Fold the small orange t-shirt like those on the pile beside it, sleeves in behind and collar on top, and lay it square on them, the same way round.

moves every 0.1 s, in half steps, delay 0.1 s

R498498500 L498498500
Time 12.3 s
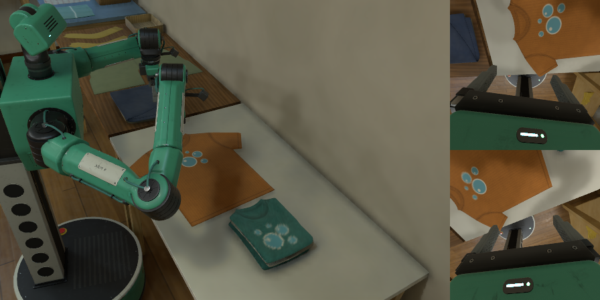C538 R469691504500600500529500404110e466676420 L440694576500600500528500404110e421679658

R504500502500502500500 L500500502500502500500
R512504502500504500494e498494498 L506504506500504500494e496496508
R522508504500508500500e496486496 L514508510500508500500e488482514
R532510506500512500493e496482496 L520510512500512500494e484478520
R544516509500516500500e496476498 L528512516500516500500e484480520
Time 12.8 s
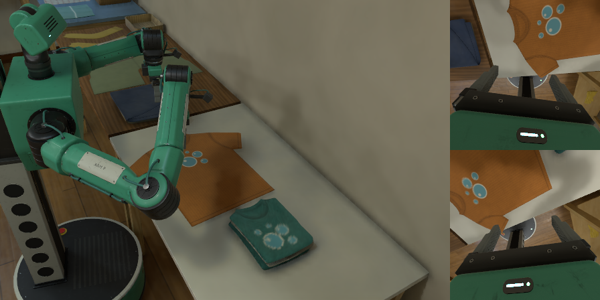C538 R474693505500600500523500403097e465674419 L444696578499600500522501402098e419676660

R556520509500520498494e498474500 L534516520500518498494e482484518
R566526509500524498500e498468502 L542522525500522498500e482480518
R572532511500526500494e504476510 L546528525498526500494e482476516
R574534513500528500500e512498520 L546532527498528500500e484472512
R574538513500530498494e516512524 L546534527500530498494e486480512
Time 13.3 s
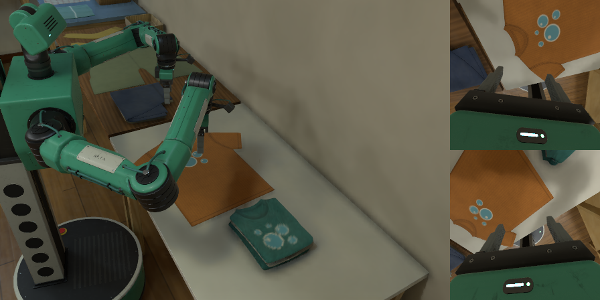C538 R493701507499600500500500400085e466668421 L456704584499600500499500400086e414669665

R572540513500530498500 L544534527500530498500e494502506
R568540511500528498494 L540536524500528498494e500518502
R564542511500528498500 L538538522500528498500
R560544511502530498494 L536540522500528500494
R556544511502530498500 L534540522500530500500
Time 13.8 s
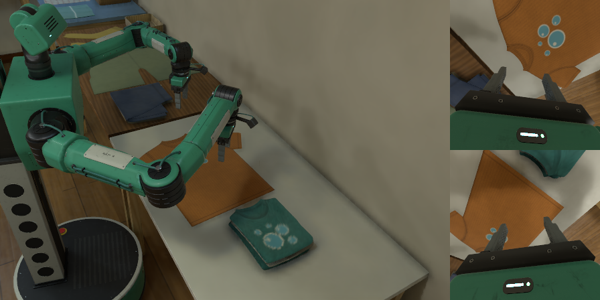C538 R513713510500600500472500404067e470672428 L468715591499600500471500404068e413673666

R552544511500530498494 L532540520500530498494
R548546511500530500500 L530542518500528498500
R544546509500530500494 L526544518500528500494
R540548508500530498500 L524546516500528498500
R536548508500530498500 L520546516500528498500
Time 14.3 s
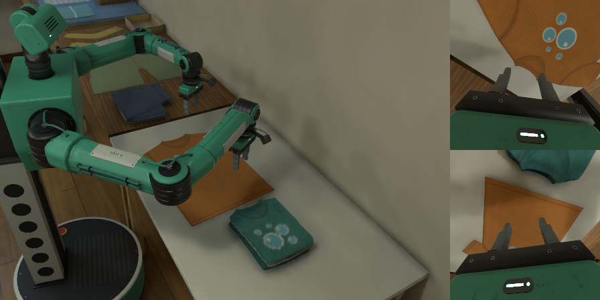C538 R527727513500600500445500416055e474678435 L477727596500600500446500416056e414680665

R532548508500528498500 L518544514500530498500
R528548506500528500500 L514546514500530500500
R524550506500528500500 L512548512500526500500
R520550504500526498500 L510550512500524498500e500520498
R518550506500520498500 L508550510500520498500e500516498
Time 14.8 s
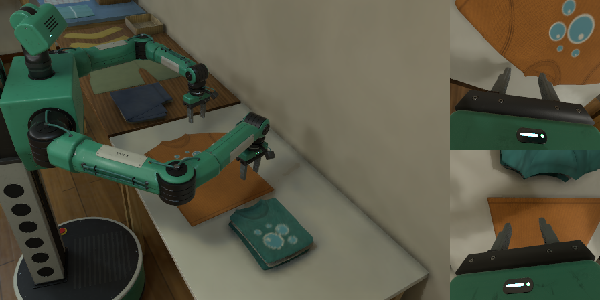C538 R535741515500600500425500434055e476684441 L481741600500600500425500434056e414686665

R514552504500514498500 L506552510500514500500
R512550504500512498500 L506550508500512500500
R508546504500510500500 L502546506500510498500
R504540504500508500500 L500540506500508498500
R502532500500506500500 L500530504500506500500
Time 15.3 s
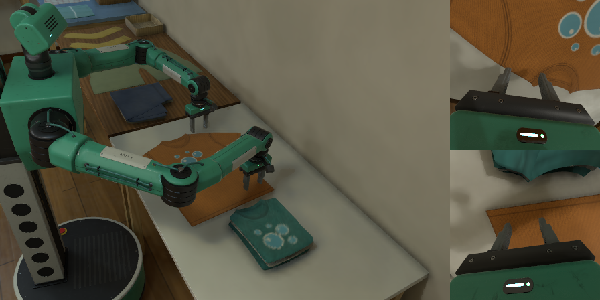C538 R538755516500600500418500443055e476690445 L483755602500600500418500443056e413692665

R502522500500506498500 L500524502500506500500
R500516500 L498516502
R498508502500502500500 L498508502
L498502500
hold
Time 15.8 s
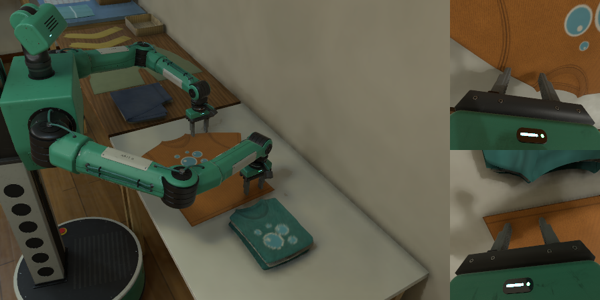C538 R539759516500600500416500446055e476692446 L483759603500600500416500445056e413694665

R496498500
hold
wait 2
R496496500 L496496500
hold
hold
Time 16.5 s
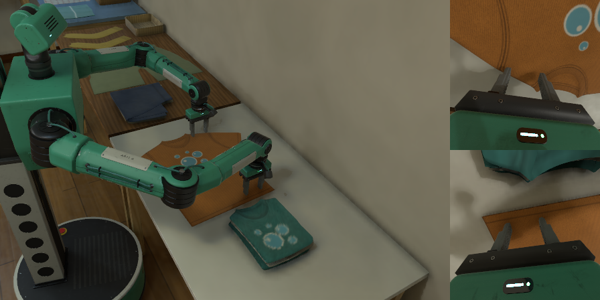C538 R539759516500600500416500446055e476692446 L483759603500600500416500445056e413694665

hold
L498500500
R498506500 L498506500
R498514500 L498510500
R498516500 L498508500
R498512500 L498504500
